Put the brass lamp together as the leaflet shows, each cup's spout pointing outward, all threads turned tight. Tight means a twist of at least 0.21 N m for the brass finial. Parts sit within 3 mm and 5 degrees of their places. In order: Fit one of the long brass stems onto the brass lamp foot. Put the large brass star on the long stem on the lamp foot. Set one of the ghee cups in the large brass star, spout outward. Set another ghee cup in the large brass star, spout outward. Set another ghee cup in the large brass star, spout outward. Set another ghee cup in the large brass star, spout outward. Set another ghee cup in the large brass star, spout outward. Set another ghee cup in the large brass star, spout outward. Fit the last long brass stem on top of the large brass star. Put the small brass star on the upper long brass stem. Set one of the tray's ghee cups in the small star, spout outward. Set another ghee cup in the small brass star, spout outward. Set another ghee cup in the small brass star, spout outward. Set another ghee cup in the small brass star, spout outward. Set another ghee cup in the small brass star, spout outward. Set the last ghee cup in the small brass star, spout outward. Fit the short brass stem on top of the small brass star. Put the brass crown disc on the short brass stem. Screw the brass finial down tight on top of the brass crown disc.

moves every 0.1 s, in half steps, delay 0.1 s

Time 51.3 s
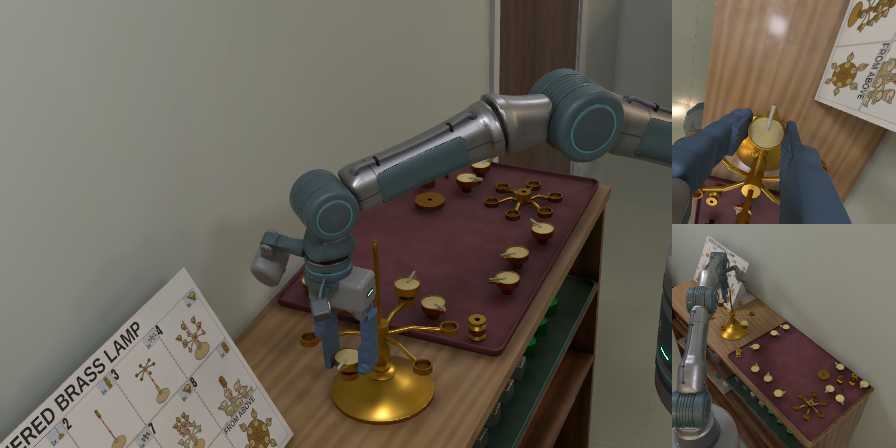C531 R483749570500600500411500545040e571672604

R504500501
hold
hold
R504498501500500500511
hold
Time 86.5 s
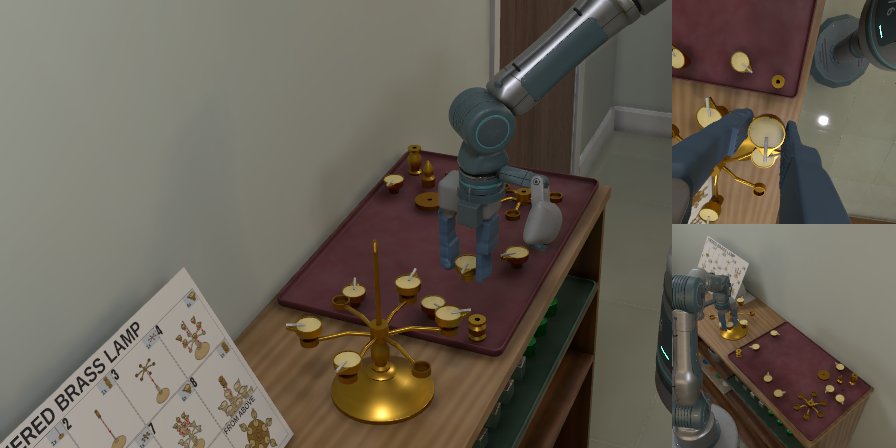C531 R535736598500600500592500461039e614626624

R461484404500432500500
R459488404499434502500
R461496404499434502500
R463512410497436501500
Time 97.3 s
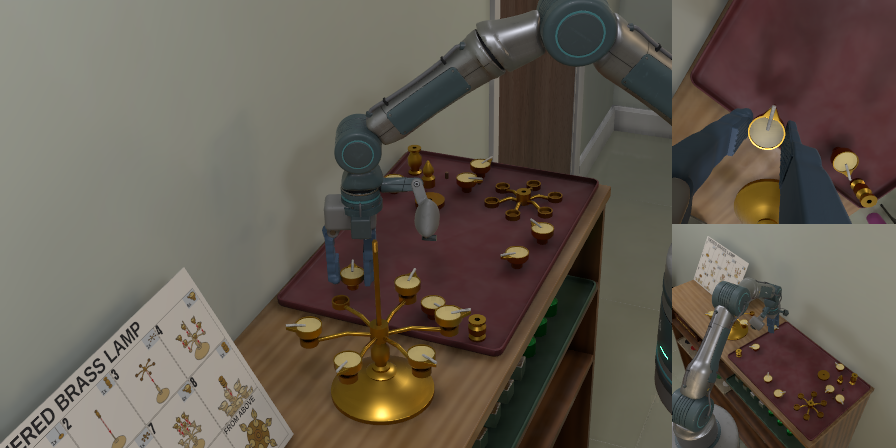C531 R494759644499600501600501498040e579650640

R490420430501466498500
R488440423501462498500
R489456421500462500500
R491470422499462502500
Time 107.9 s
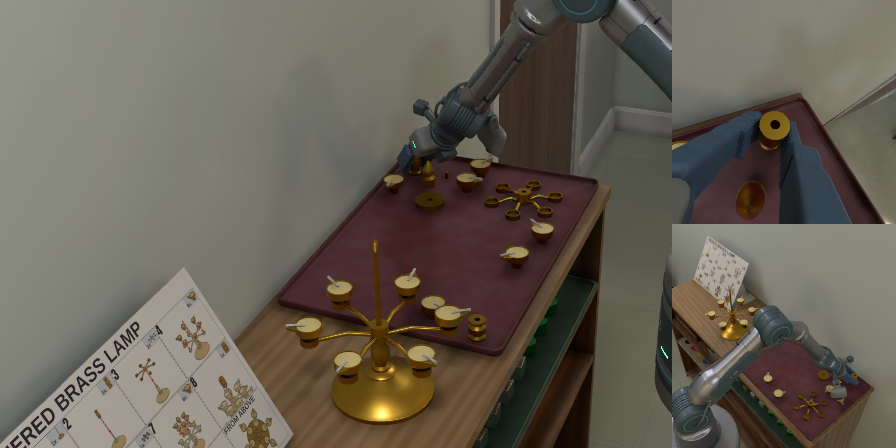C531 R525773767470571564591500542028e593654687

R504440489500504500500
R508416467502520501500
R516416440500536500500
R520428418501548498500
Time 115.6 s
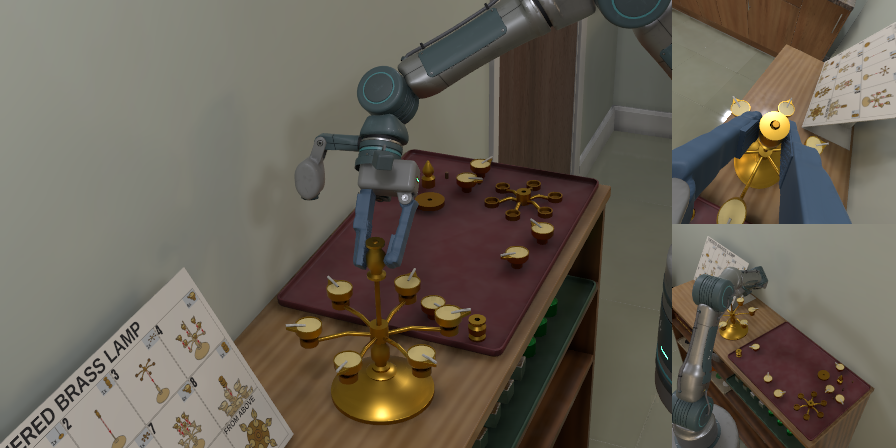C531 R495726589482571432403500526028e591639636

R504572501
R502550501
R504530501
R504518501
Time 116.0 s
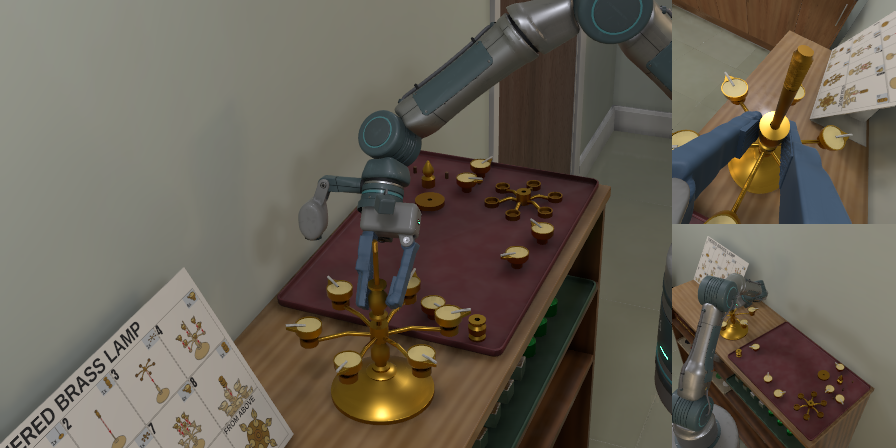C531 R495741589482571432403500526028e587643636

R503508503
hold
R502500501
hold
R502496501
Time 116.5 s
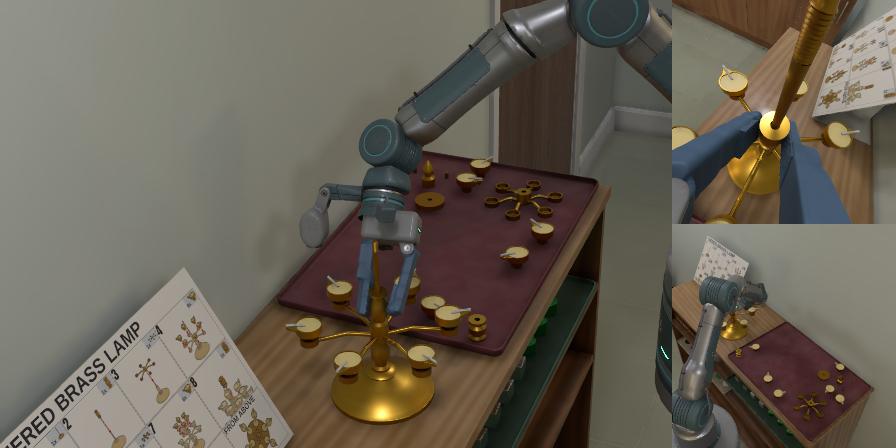C531 R495742589482571432403500526028e586643636

hold
hold
hold
R504498501500500500511
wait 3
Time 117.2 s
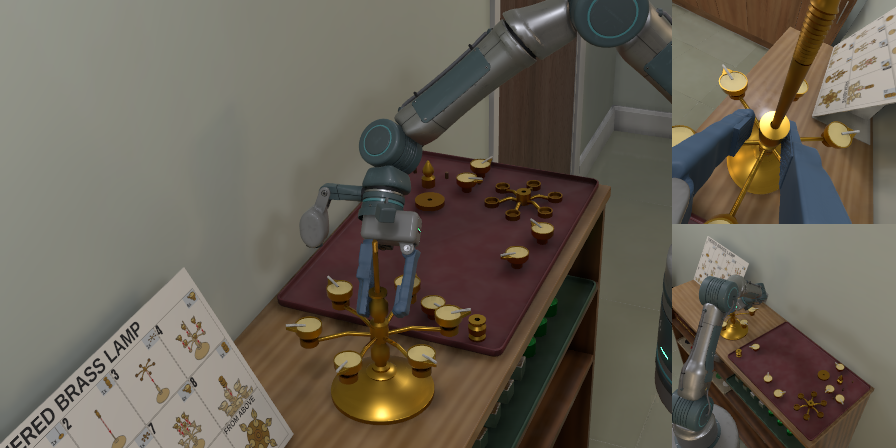C531 R495742590482571432403500526039e586643636

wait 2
R503482516
R505464534
R510444553
R518438562
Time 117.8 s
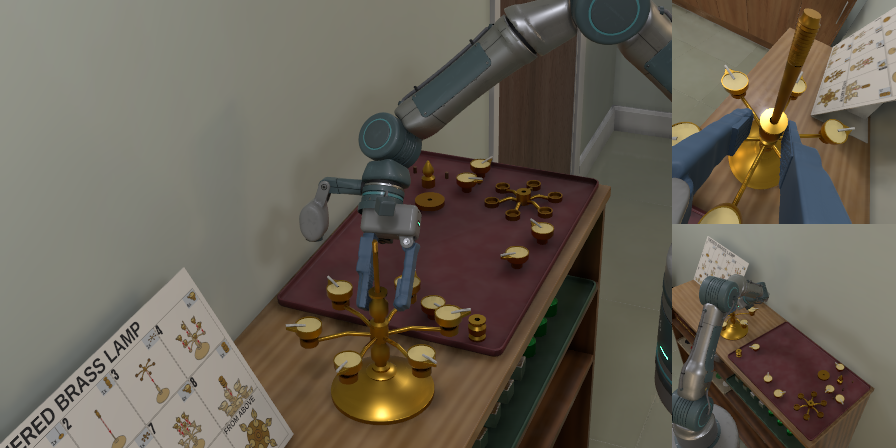C531 R496738594482571432404500526039e589640638

R527450572
R534468581500502500500
R542488588500504500500
R547498592500506500500
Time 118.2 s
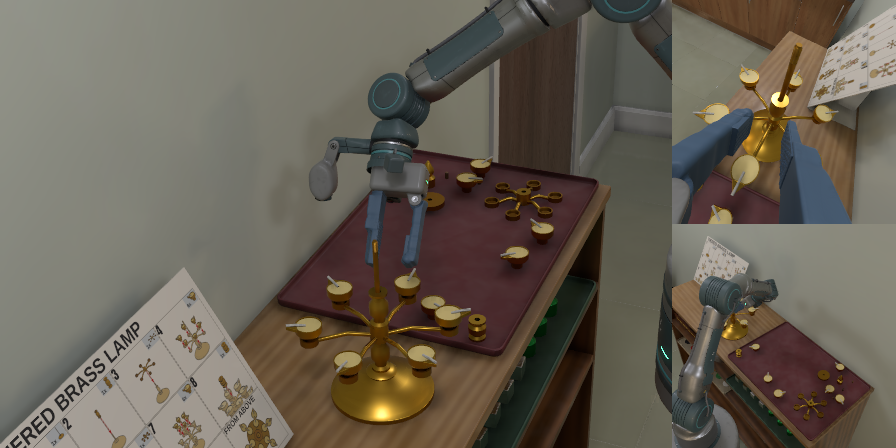C531 R503729611480571432404500528039e597635645

R551508593500506500500
R553512594500506500500
R553518594501506498500
R553520594503506499500
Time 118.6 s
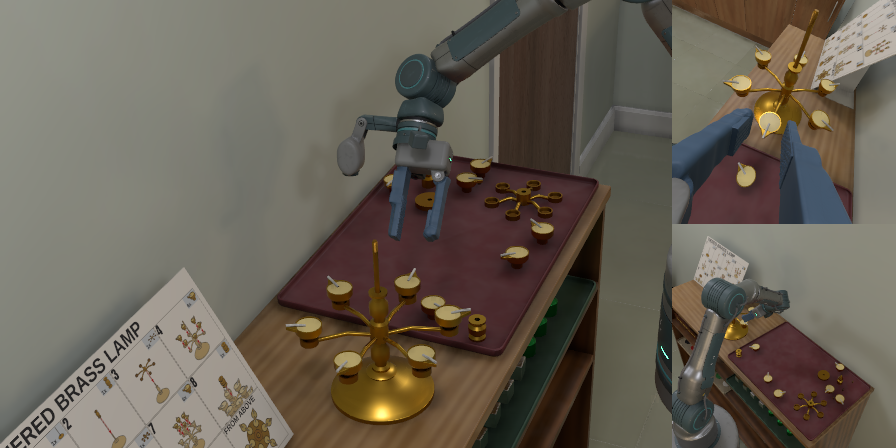C531 R512731628477570433405500532039e603632653

R554522595503506499500
R556524596500508500500
R556524596500508500500
R554524595503508499500
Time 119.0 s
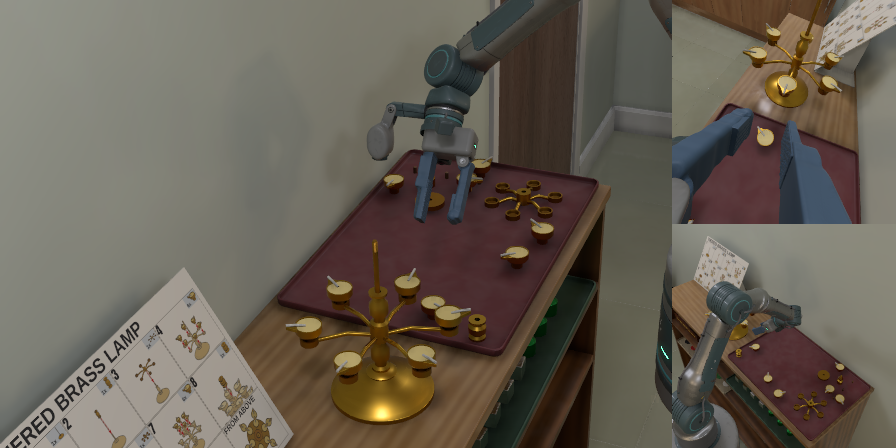C531 R523736648473570434407500537039e608631661

R554522595503506499500
R554524595501506498500
R554524595501506498500
R554524595503508499500
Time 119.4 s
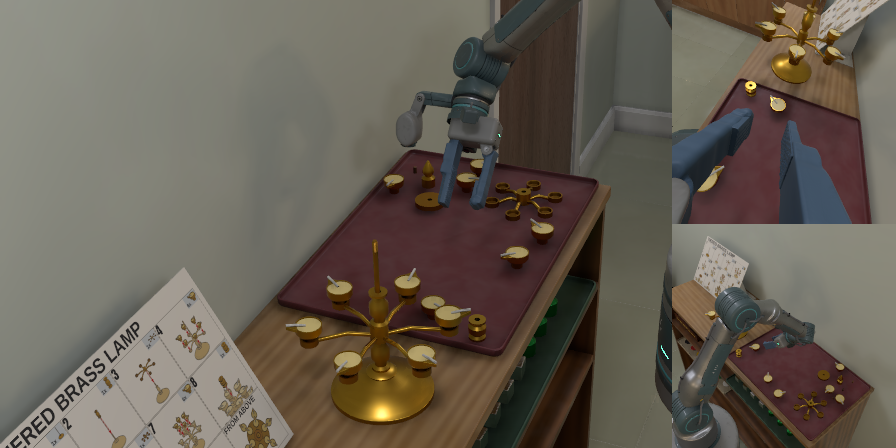C531 R535742670470570435409500542039e611632670

R554522595502508501500
R554522595502508501500
R554524595501506498500
R554524595501506498500
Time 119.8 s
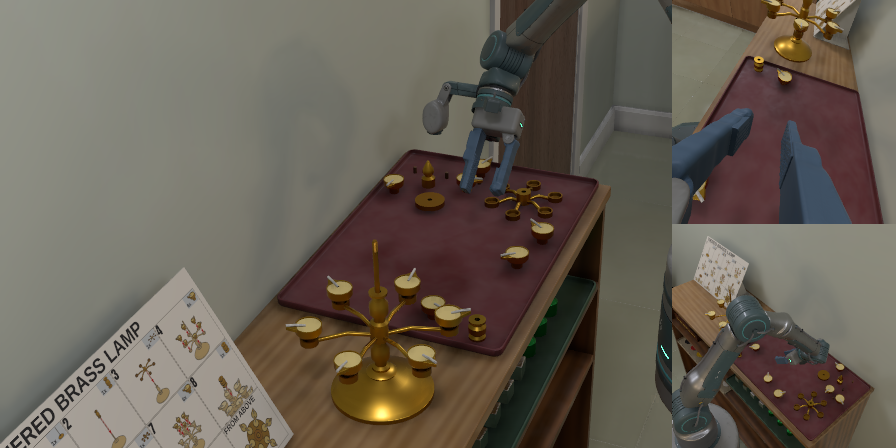C531 R545746687466570437412500547039e615635680

R554524595503506499500
R554524595503508499500
R555526593503508499500
R553530592500508500500
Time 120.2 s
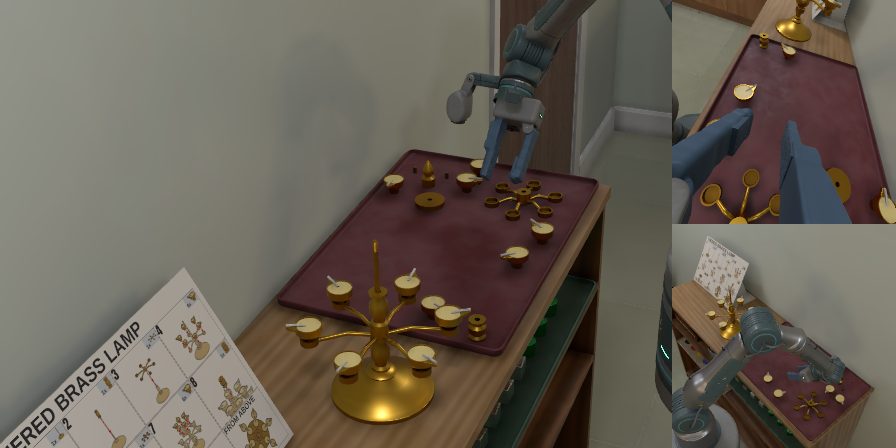C531 R556751707464570439414500551039e619640692

R550536589500506500500
R545538581502506501500
R534538557503504499500
R522534534
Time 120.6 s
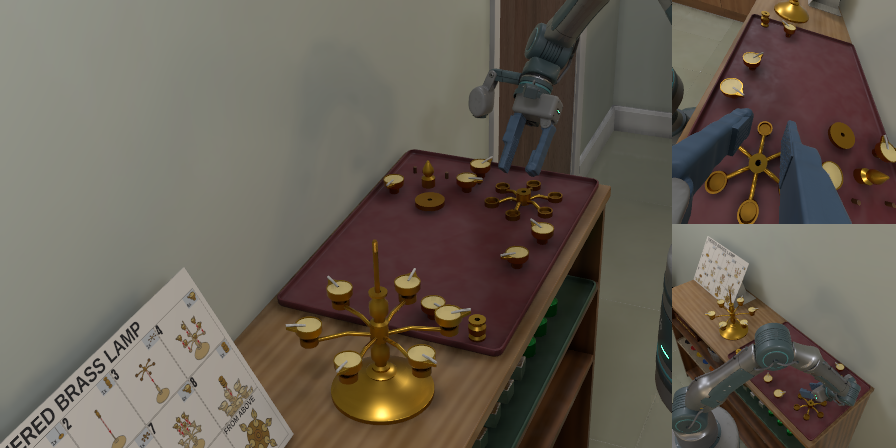C531 R566759724460570441417500555039e622647703

R508520514
R503506503
hold
hold
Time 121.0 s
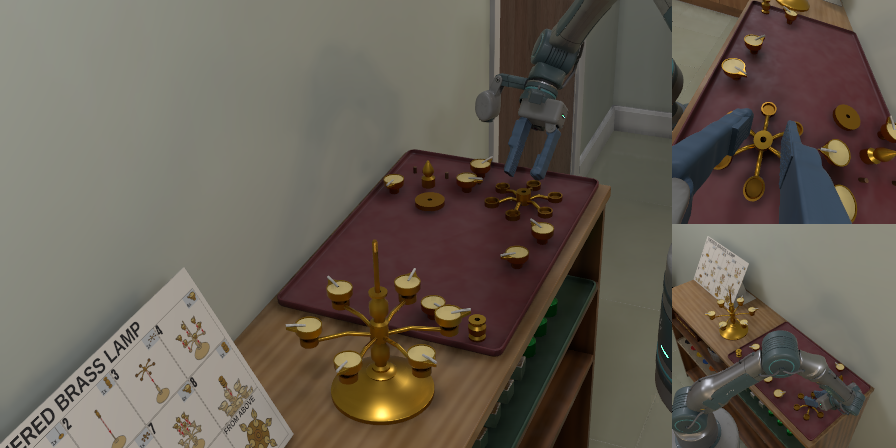C531 R568762727461571441417500555039e622649705

hold
hold
R501498496
R500498494
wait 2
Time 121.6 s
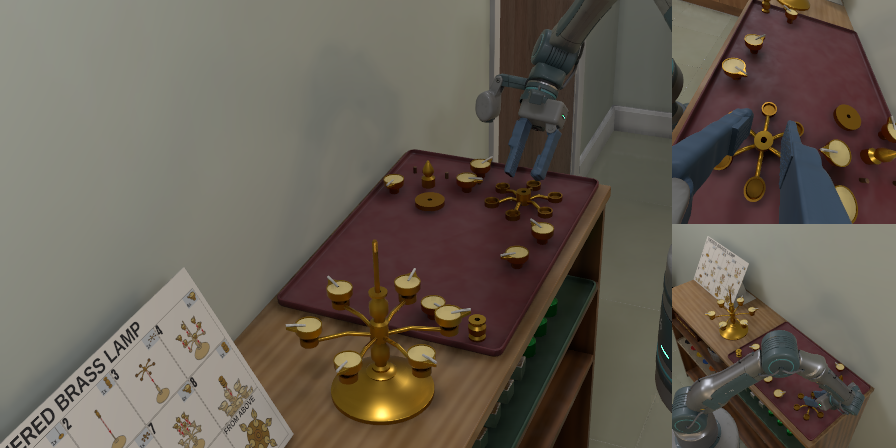C531 R567763727461571441417500555039e622649705

hold
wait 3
R504512495500502500500
R505528491
R503540491500502500500
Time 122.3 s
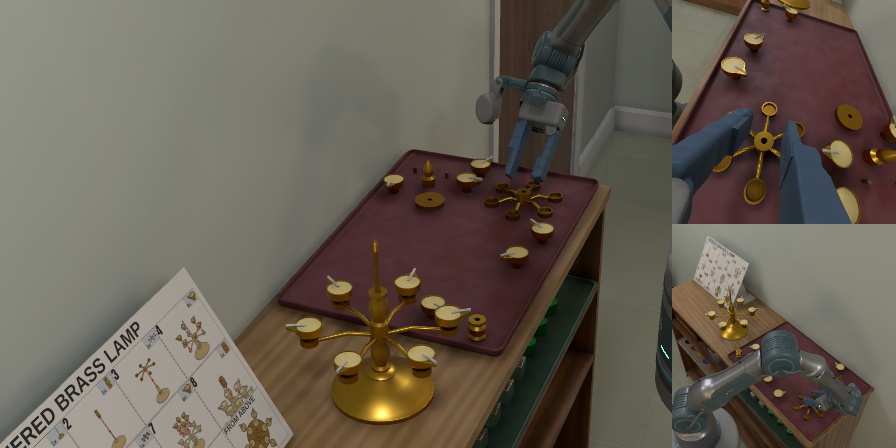C531 R568765726460571441417500556039e622650706

R502542494
R504534495
R508522495
R508508495
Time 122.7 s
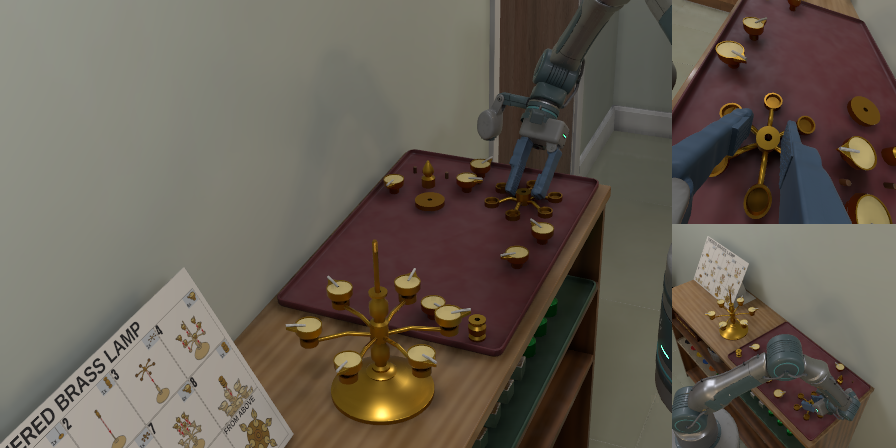C531 R568773725460571441417500556039e620654709

hold
hold
R501498496500500500461
hold
hold
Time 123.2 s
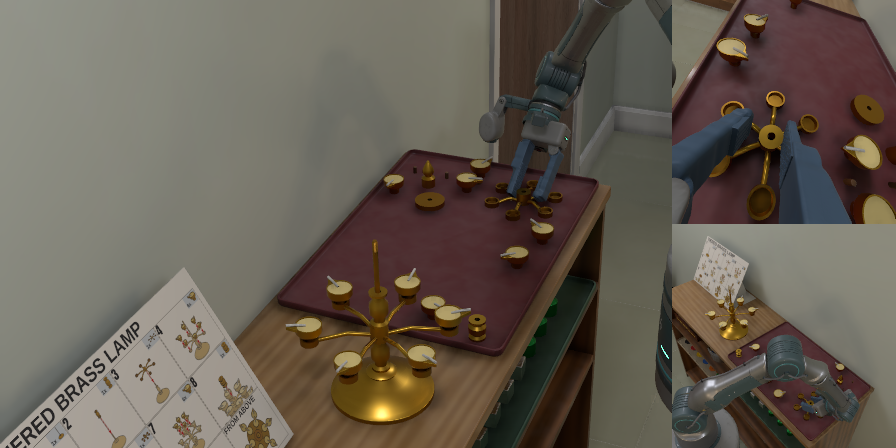C531 R569773725460571442418500557038e621654709

hold
hold
hold
R498472489
R489448477
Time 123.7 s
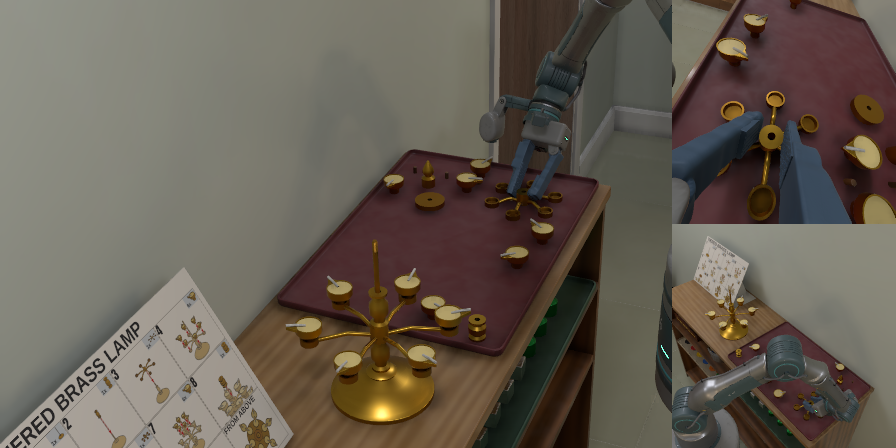C531 R569773725460571442418500557027e621653708

R477430453
R466432432
R456434418
R454440412
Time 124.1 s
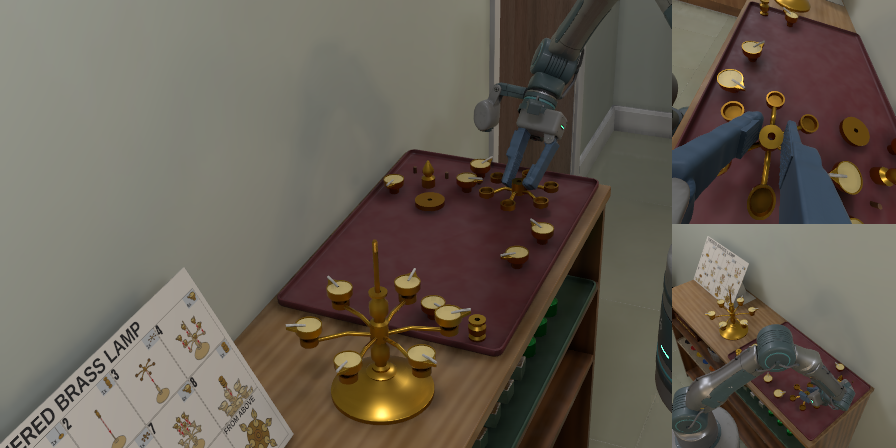C531 R563760715460571442418500557027e620642696

R454444412
R454448412
R452448410
R452448410
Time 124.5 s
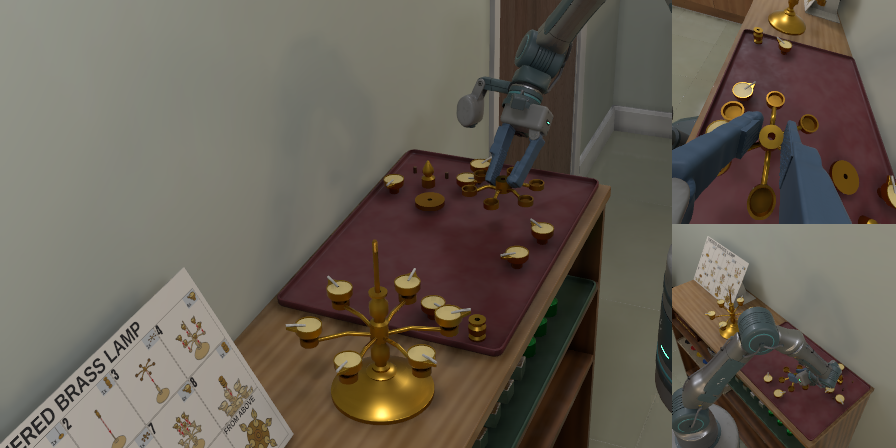C531 R553750697460571442418500557027e619634682

R452448410
R452448410
R452450410499498502500
R452448410
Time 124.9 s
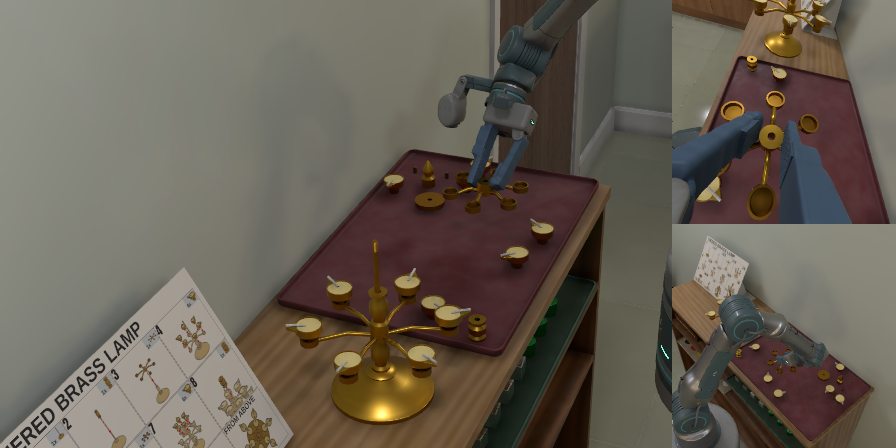C531 R543741679460571442418500557027e619628669

R452450410
R452448410
R453448408
R453448408
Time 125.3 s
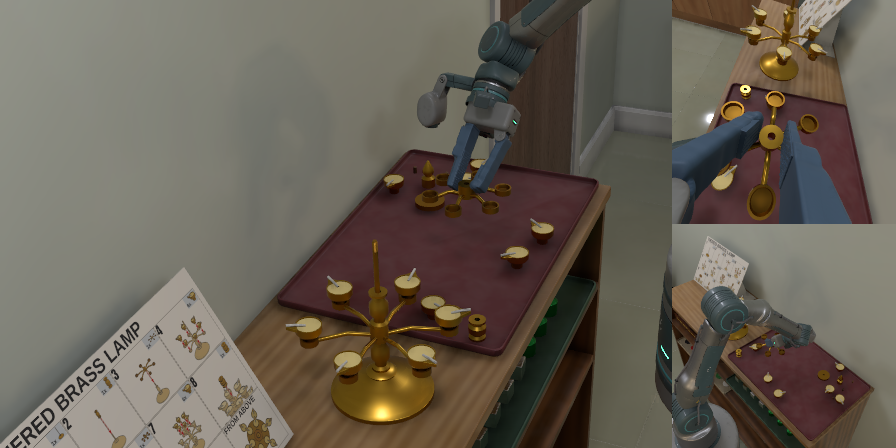C531 R533731661461571442417500556027e621624658

R452448410
R450448411
R450448411
R452450410
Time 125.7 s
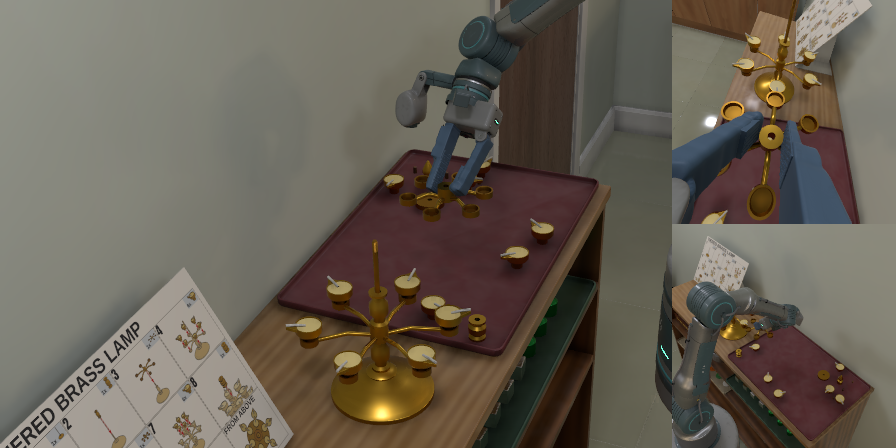C531 R522721642461571442417500556027e622623650

R452450410
R452448410
R452446410
R452448410497500501500
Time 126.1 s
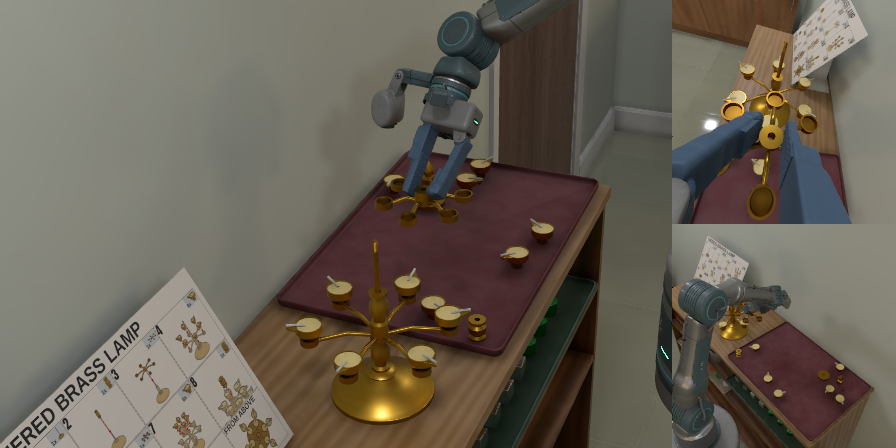C531 R512712624461572442417500556027e621623644

R452450412
R450452411
R451454409
R449460407
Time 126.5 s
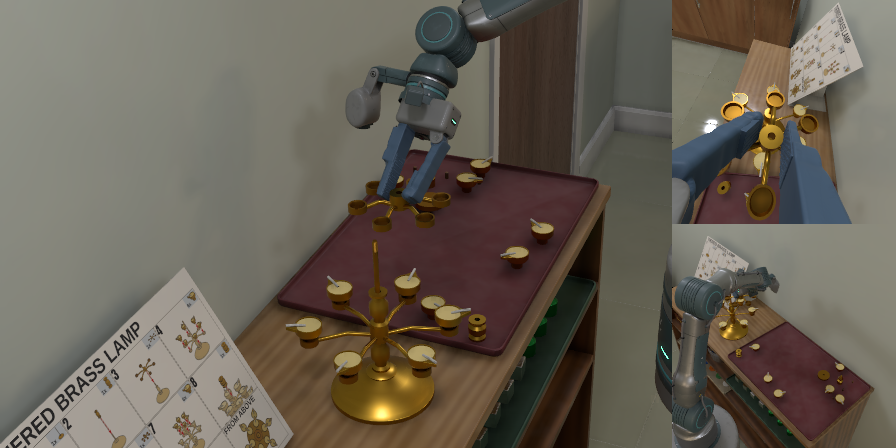C531 R501702603461572442417500556027e616624639

R451478409
R454496417
R470516444
R484528473
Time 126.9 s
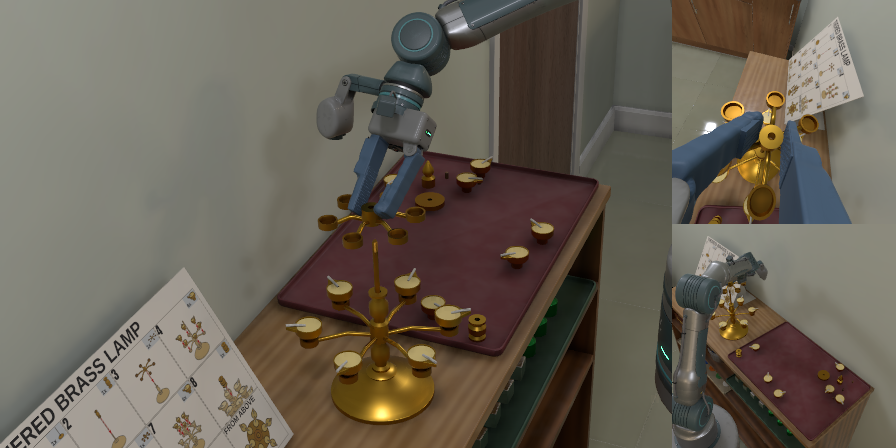C531 R492700588461572442417500556027e608628633

R496520494
hold
R503496503
hold
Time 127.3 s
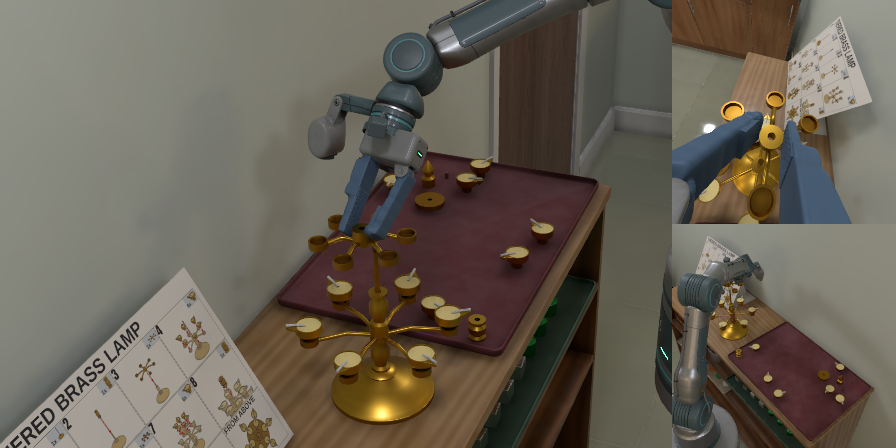C531 R491704586460571442417500556027e606629633

hold
hold
R503496503
R502496505
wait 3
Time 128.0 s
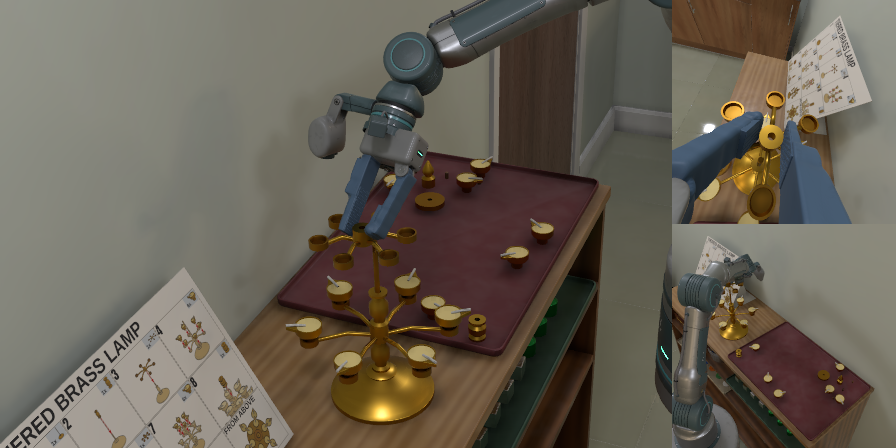C531 R490705586460571442417500556027e606629633

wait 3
R513496511
R522498521500498500500
R525498524499498502500
R522500521
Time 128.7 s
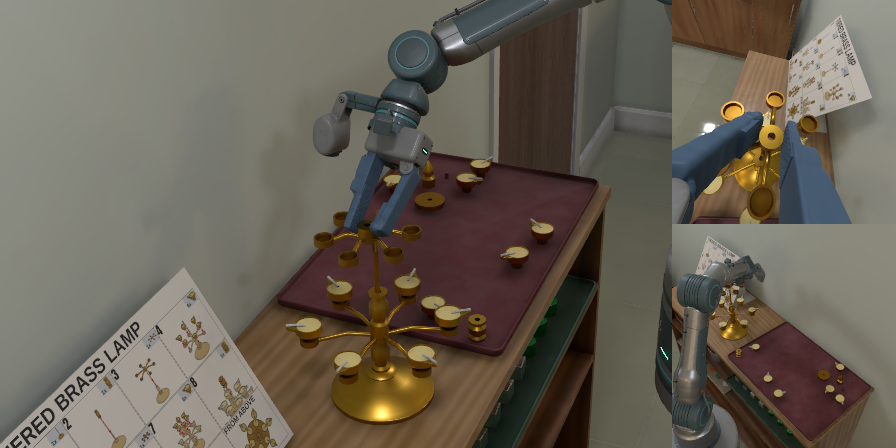C531 R494705589461571441417499555027e609628634

R512500513
R506498507
hold
hold
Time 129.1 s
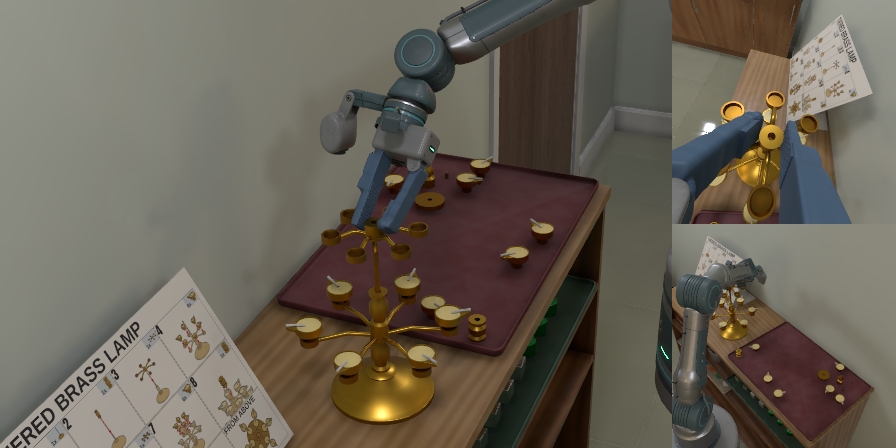C531 R495705590460571441417499555027e610627635

hold
R504500501
R502504501
R502506501
R502506501
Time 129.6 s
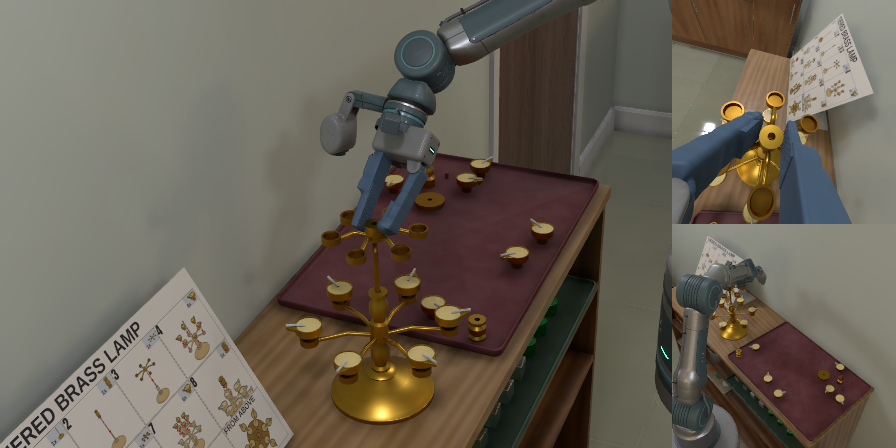C531 R495706590460571441417499555027e609627635

R504506501
R504506501
R504502501
hold
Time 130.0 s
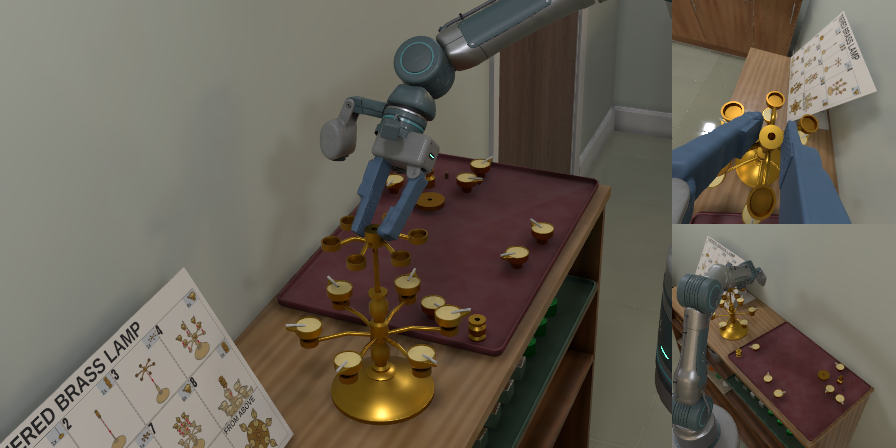C531 R495708590460571441417499555027e609628635

hold
R504522501
R504548501
R502570501500500500500
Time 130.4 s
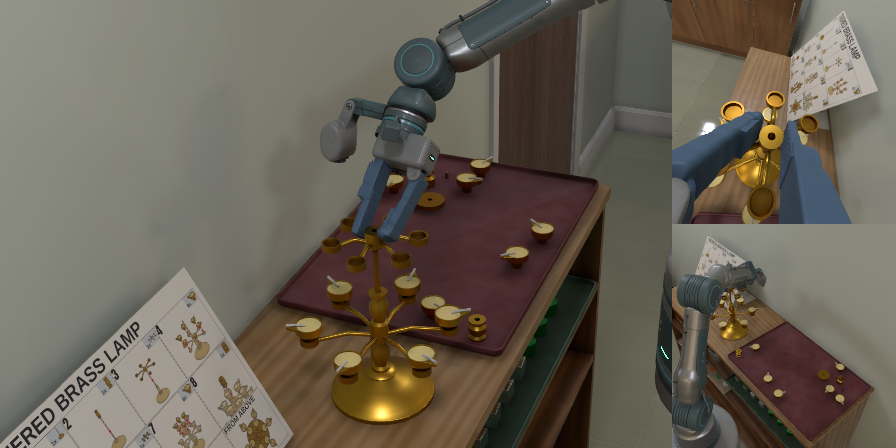C531 R495712590460571441417499555027e607628634

R501572503
R503558503
R503540503
R504520501
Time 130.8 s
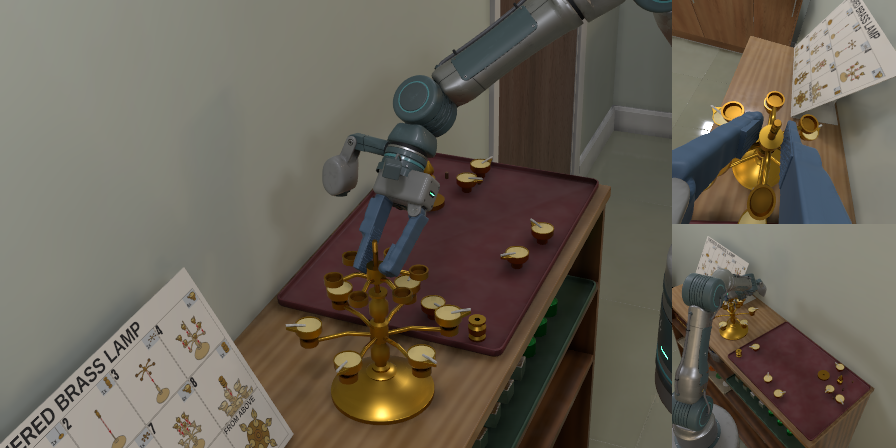C531 R495725590460571441417499555027e602631634

R504514501
R504506501
hold
hold
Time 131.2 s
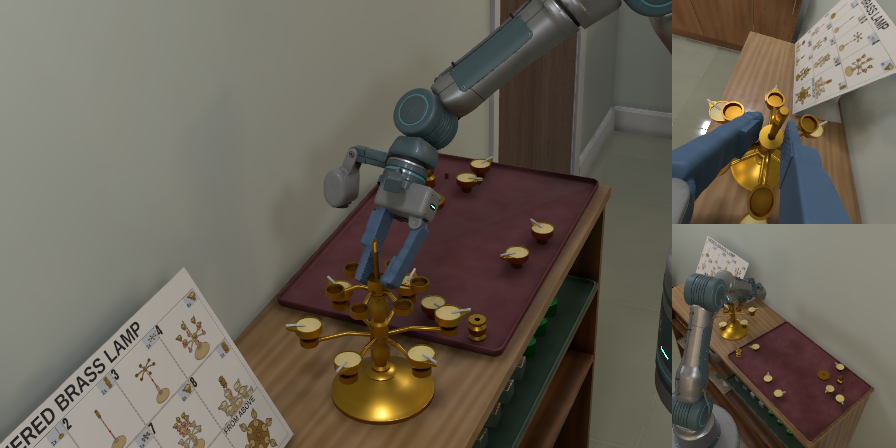C531 R495728590460571441417499555027e601632634

hold
hold
R502496501500500500511
hold
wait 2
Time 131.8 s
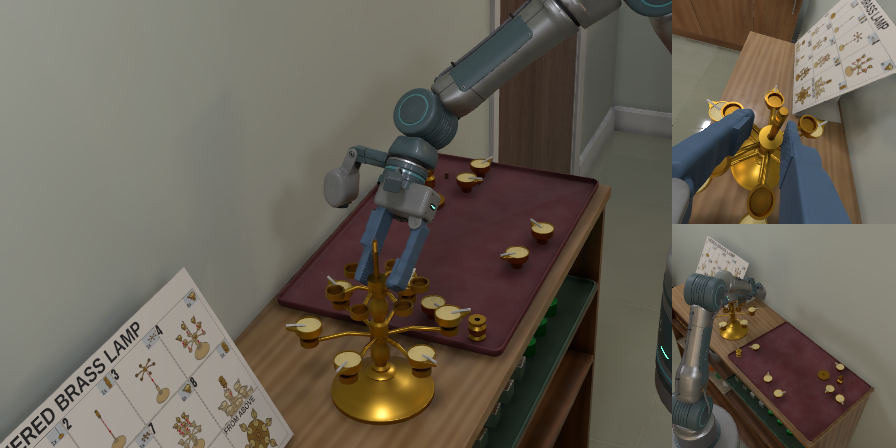C531 R495728590460571442417499555038e601632634

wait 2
R510482519
R522466538502498501514
R542464560505490498500
R557478570508482495500
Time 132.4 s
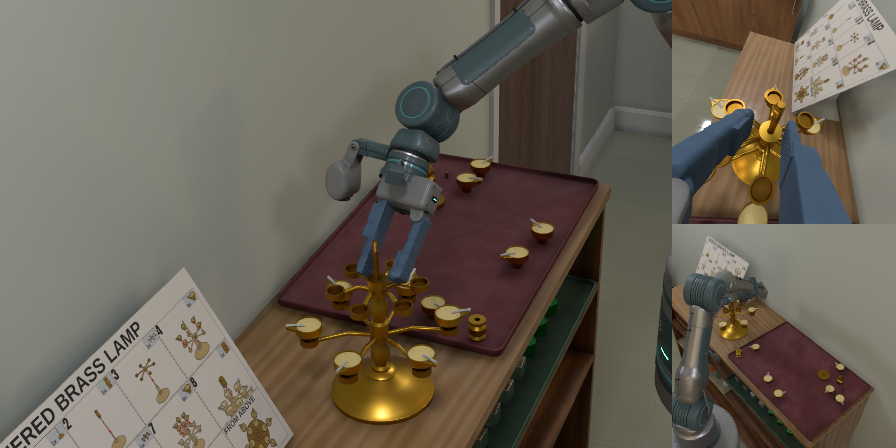C531 R499724597462572442415498553051e606629637

R566500580514474492500
R572514582518468492500
R572524582521466491500
R572528582520466492500
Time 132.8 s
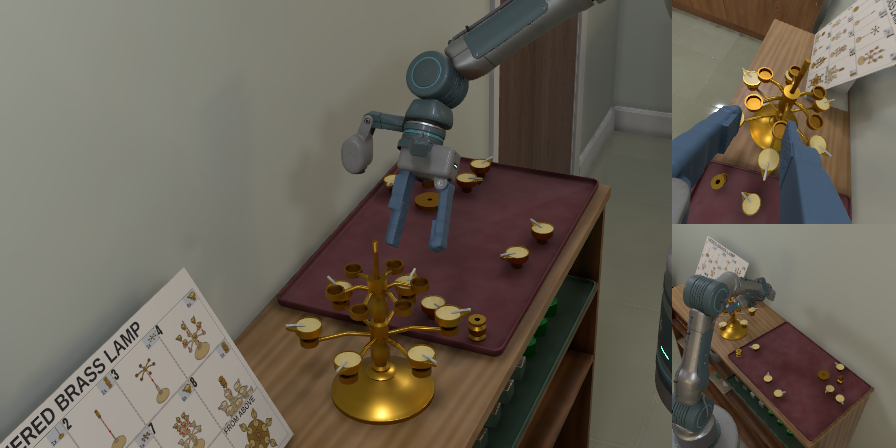C531 R513725613478579444406498535052e610627642

R570532581520464492500
R571534580522464493500
R569536579523464496500
R569534579522464498500
